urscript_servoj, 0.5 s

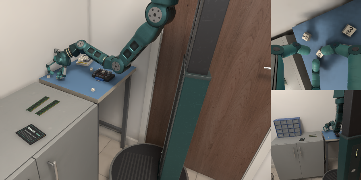R joints 20 26 77 50 -58 125, 644 -86 15, 38 18 -91, -82 -38 -42, 28, tips 0 -22 137, 19 11 137, -20 11 137. Torso joints 626. Base. Camera 43 939 632, 10 -85 -52, -98 -17 9
servoj([0.3565, 0.4589, 1.3385, 0.8660, -1.0200, 2.1857])
rq_move(207)
set_thumb([0.000, -0.022, 0.137])
set_index([0.019, 0.011, 0.137])
set_middle([-0.020, 0.011, 0.137])
set_torso([0.626])
set_base([0.000, 0.000, 0.0000])

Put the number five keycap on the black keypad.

servoj([0.3508, 0.4628, 1.3055, 0.8764, -0.9966, 2.1631])
rq_move(209)
set_thumb([0.000, -0.021, 0.137])
set_index([0.018, 0.011, 0.136])
set_middle([-0.018, 0.010, 0.137])
set_base([0.000, 0.000, -0.0006])
